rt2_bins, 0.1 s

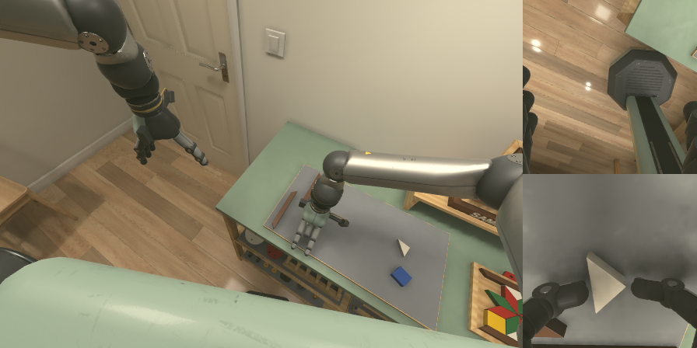R 435 -105 23, 0 1 -100, -96 29 0, 33, tips 0 -26 129, 23 103 129, 0 24 131, -23 102 129. L 426 288 321, 0 0 -100, 0 -100 0, 126, tips 0 76 145, 23 -74 147, 0 -74 147, -23 -74 147. Base. Camera 127 14 731, 57 10 -82, 17 -99 0

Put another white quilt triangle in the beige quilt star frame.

0 128 128 128 128 128 128 200 128 131 128 128 128 128 128 125 128 128 128 128 128 128 128 128 128 128 0 128 128 128 128 128 128 128 128 128 128 128 128 128 128 128
